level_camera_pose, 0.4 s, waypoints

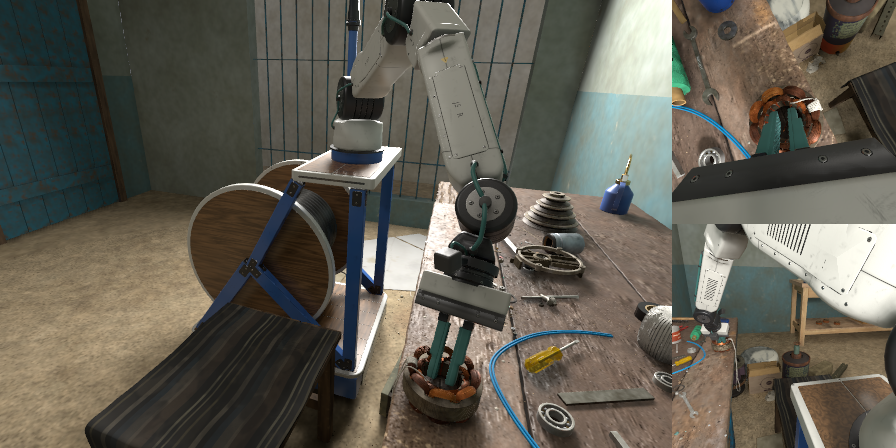R 150 350 355, -29 82 -50, -86 0 51, 13. Camera 1074, 1 38 93, 100 -3 0
R537587339471582450414500551013

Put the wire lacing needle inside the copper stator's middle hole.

R538581341472583452414500551053
